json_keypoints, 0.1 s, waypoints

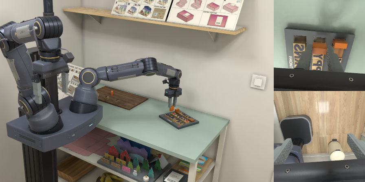R 388 -402 501, 0 0 -100, 0 -100 0, 110. L 381 667 76, 0 0 -100, 43 90 0, 28. Base. Camera 1102 -1084 892, -46 81 -36, 86 51 5
{"right": {"points": [387.8, -401.9, 620.7, 387.6, -336.9, 500.7, 387.6, -466.9, 500.6]}, "left": {"points": [380.8, 666.8, 196.3, 391.2, 688.4, 76.3, 370.4, 645.2, 76.3]}, "base": [0.0, 0.0, 0.000]}

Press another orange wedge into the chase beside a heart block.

{"right": {"points": [388.1, -401.7, 620.6, 387.9, -336.6, 500.6, 387.9, -466.6, 500.5]}, "left": {"points": [380.1, 666.5, 183.3, 388.9, 683.6, 63.4, 372.1, 649.5, 63.3]}, "base": [-0.1, 0.0, 0.000]}
